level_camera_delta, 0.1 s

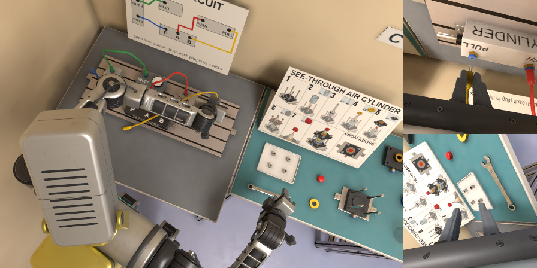R 330 1035 119, 40 70 59, -53 70 -48, 33. L 120 1069 469, 27 72 64, -92 0 39, 12. Base. Camera 1182, 6 95 30, 100 -6 0

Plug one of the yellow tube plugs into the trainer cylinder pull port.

R500500500 L500501500500500500488 B500500500
